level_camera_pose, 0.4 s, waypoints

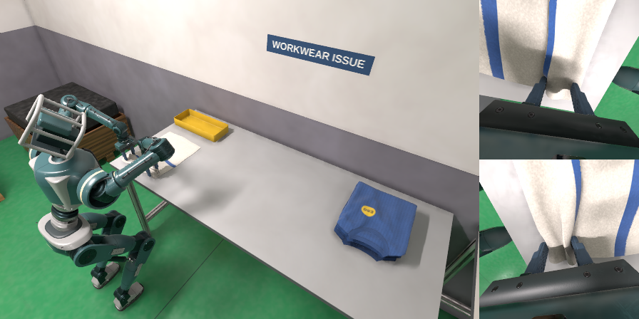R -501 1103 1156, 0 100 -2, 59 2 81, 46. L -679 1102 1296, 1 100 0, -57 0 -82, 47. Base. Camera 1923, 0 66 75, 100 0 0
R375776539500600498559502581046 L330776574501600500443500418047 B500500500

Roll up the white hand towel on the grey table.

L330776573501600500443500418041
